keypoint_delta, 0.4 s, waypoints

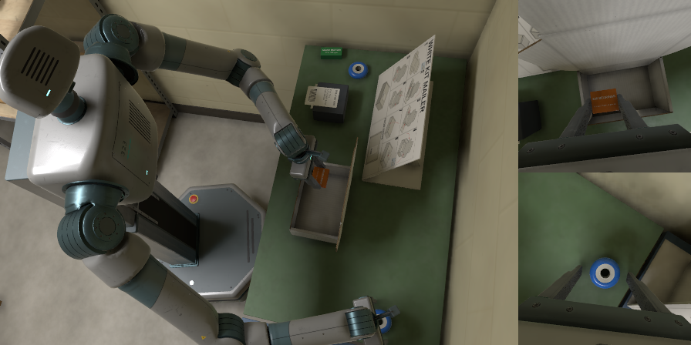R 110 1463 56, 25 97 5, 19 0 -98, 106. L -42 1355 496, 25 97 -7, -26 0 -97, 59. Camera 1483, -16 92 35, 99 17 0

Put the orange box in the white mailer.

R500500500 L461522405504499509498499491
